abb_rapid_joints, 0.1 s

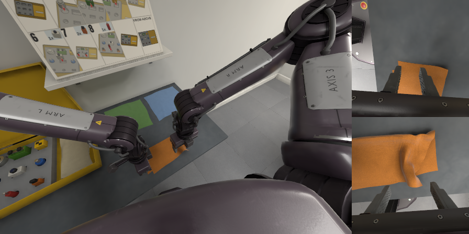R joints 120 27 -130 129 -55 6 -12, 345 -114 72, 0 0 -100, 27 -96 0, 76. L joints 111 20 -125 129 -57 -1 117, 311 74 46, 0 0 -100, 97 25 0, 34. Torso joints 654. Base. Head -15 52. Camera 128 -20 598, 59 -16 -79, -26 -97 0
T_ROB_R: MoveAbsJ [119.8,27.2,-130.1,129.0,-54.5,5.6,-11.7], vmax, fine, tool0;
T_ROB_R: g_MoveTo 75.5;
T_ROB_L: MoveAbsJ [111.1,19.8,-124.6,129.0,-56.8,-0.6,117.2], vmax, fine, tool0;
T_ROB_L: g_MoveTo 34.1;
Set_torso [653.8];
Set_base [0.0,0.0,0.0];
Set_head [-15.1,51.9];

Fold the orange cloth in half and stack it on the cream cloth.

T_ROB_R: MoveAbsJ [119.4,27.1,-130.3,128.8,-54.4,5.2,-11.7], vmax, fine, tool0;
Set_head [-14.9,51.9];
